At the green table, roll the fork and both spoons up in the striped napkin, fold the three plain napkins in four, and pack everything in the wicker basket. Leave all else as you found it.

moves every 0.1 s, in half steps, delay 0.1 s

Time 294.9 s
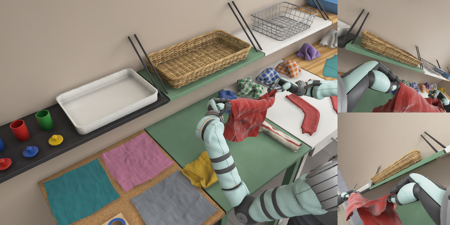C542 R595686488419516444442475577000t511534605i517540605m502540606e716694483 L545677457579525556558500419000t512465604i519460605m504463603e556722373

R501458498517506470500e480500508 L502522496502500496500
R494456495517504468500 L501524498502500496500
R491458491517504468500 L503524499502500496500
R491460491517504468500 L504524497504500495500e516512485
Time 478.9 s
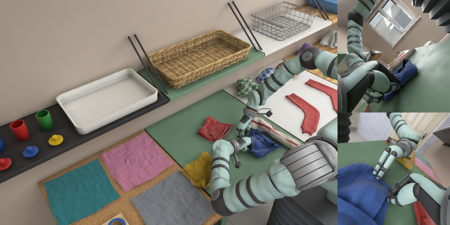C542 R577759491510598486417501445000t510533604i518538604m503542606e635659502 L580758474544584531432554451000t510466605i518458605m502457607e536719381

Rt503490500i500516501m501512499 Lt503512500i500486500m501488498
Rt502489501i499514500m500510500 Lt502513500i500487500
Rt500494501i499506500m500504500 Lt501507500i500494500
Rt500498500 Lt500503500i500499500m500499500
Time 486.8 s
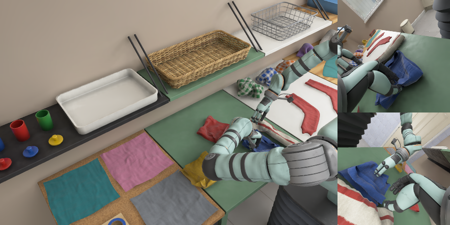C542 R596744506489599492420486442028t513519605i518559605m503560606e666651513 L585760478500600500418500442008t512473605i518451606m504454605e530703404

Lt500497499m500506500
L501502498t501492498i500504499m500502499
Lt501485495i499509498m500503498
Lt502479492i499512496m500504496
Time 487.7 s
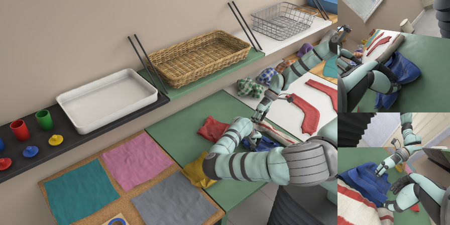C542 R596744506489599492420486442028t513519605i518559605m503560606e666650513 L585760478500600500418500442000t513469605i517456604m503457604e530703404

R508488502499510502500 L498488495502500496500
R514482502499516502500 L495476491503500495500
R518478504499520502500 L492464489504500495500
R522476506498524504500 L490454489505500494500
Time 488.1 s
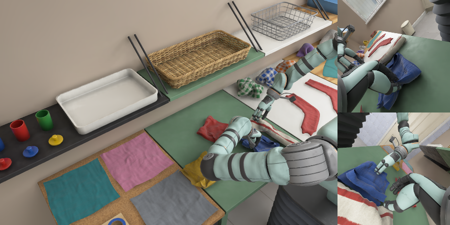C542 R598741507487599493414485452028t513519605i518559605m503560606e671648514 L584755477503600502419503442000t513468605i517456604m504457604e527701402

R523476507496526503500 L486450487506500492500
R521478508495526502500 L484450488506498492500
R520480505492526503500 L482448487505496494500
R521482503488526501500 L480446486504494495500
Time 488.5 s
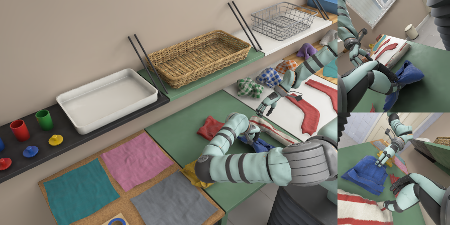C542 R603737509483598492406481471028t513519605i518559605m503560606e682646513 L581744474508599506420510441000t513468605i517456604m504457604e522697397

R521484503487526500500 L480444486503494495500
R521484503487524500500 L480442486503494493500
R519484502487524500500 L478442485503494493500
R513486504487524500500 L476444486504492495500
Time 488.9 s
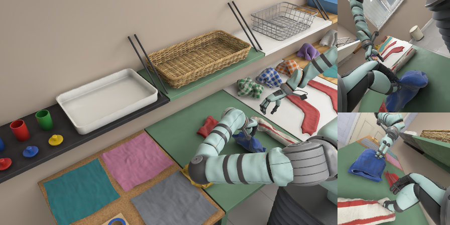C542 R607734510481597486403479489028t513519605i518559605m503560606e688646512 L577734472512599509423515438000t513468605i517456604m504457604e517693393

R512488503488522501500 L476444486504488497500
R510490503492520503500 L477444487502484496500
R510490503494518504500 L477444487502480496500
R507490503494518504500 L475442488504480497500
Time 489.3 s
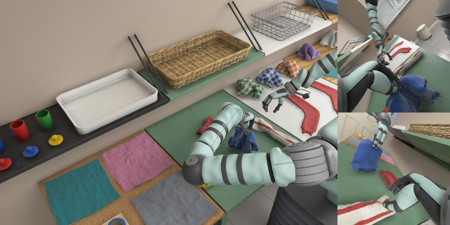C542 R609732511477595481403478509028t513519605i518559605m503560606e696647511 L571720469513598513432519429000t513468605i517456604m504457604e511684385

R505490503494518504500 L475446488501480498500
R506492501496516505500 L478452490501482498500
R504494500496514503500 L482460491503486499500
R503496499497510501500 L487472494501492498500
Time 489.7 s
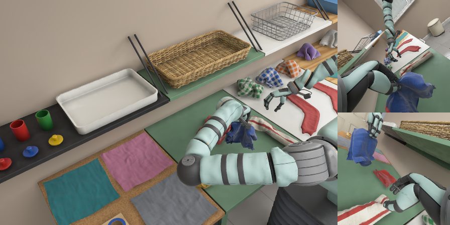C542 R610731512472594481405476520028t513519605i518559605m503560606e701649510 L566711468512598516442520421000t513468605i517456604m504457604e509679381

R501496498 L494484495500496500500
R501496498499502502500 L497492496
R501498498
hold
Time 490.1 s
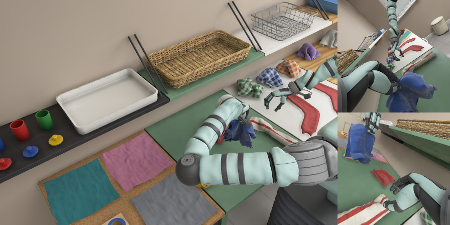C542 R610731512471594480406476525028t513519605i518559605m503560606e703651509 L565708467512598517444521420000t513468605i517456604m504457604e508676380

hold
hold
hold
hold
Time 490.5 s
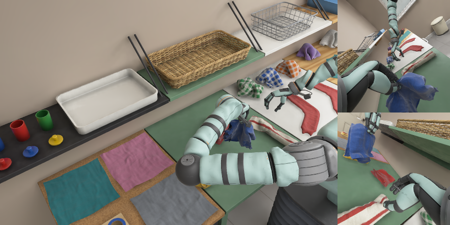C542 R610731512471594481406476524028t513519605i518559605m503560606e703651509 L565708467512598517444520420000t513468605i517456604m504457604e508676380

hold
hold
hold
hold
